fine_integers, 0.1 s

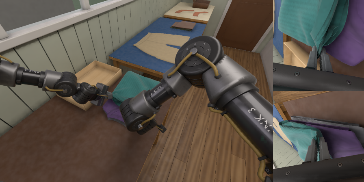R 519 15 77, 71 -3 -70, -67 25 -69, 7. L 603 244 76, 65 -24 -72, -68 25 -69, 8. Base. Head 9 46. Camera 130 12 627, 69 10 -72, 15 -99 0
51908,1469,7674,-14897,19462,-6528,740,60345,24377,7641,-14729,21091,-8515,789,0,0,0,1497,7983

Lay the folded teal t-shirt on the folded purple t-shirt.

51746,1534,7506,-14874,19489,-6503,585,60193,24435,7526,-14695,21095,-8520,417,-1,0,1,1490,7981
